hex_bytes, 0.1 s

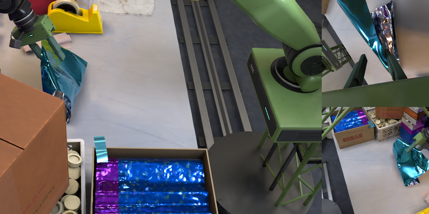R -204 933 991, 51 85 -13, -85 52 9, 48. Base. Camera 1821, 9 74 67, 99 -13 0

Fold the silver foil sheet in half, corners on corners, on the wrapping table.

7F47E78507A87B47C78AE800800800
